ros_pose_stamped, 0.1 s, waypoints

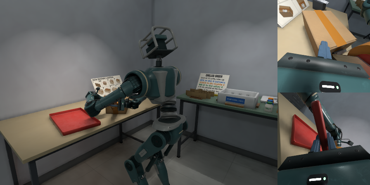R 341 210 165, 62 77 10, 22 -30 93, 22. L 515 90 118, 11 -89 -44, -99 -11 -2, 0. Base. Camera -641 993 552, 63 -74 -24, -76 -65 0
right_pose: {position: {x: 0.3408, y: 0.2104, z: 0.1647}, orientation: {x: 0.336, y: 0.581, z: 0.733, w: 0.114}}
right_gripper: {position: 0.0218}
left_pose: {position: {x: 0.5151, y: 0.0896, z: 0.1184}, orientation: {x: 0.630, y: -0.567, z: 0.400, w: 0.347}}
left_gripper: {position: 0.0000}
base: {forward: 0.0000, left: 0.0000, turn_left: 0.000}

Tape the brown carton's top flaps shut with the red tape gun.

right_pose: {position: {x: 0.3553, y: 0.1953, z: 0.1869}, orientation: {x: 0.366, y: 0.549, z: 0.747, w: 0.088}}
right_gripper: {position: 0.0000}
left_pose: {position: {x: 0.5133, y: 0.0894, z: 0.1064}, orientation: {x: 0.638, y: -0.573, z: 0.384, w: 0.342}}
left_gripper: {position: 0.0001}
